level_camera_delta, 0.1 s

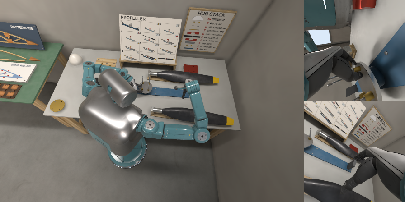R 270 845 545, 0 100 0, 32 0 95, 96, tips 15 -12 123, 21 106 124, 4 106 125. L -49 1113 718, 72 67 19, -19 -7 98, 17, tips 16 -24 124, 15 -70 126, 6 -43 73. Base. Camera 1199, 4 88 47, 100 -4 0

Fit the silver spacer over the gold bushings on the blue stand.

R500500500 L496496499500500500501t499500500i500500500m500499501 B500500500
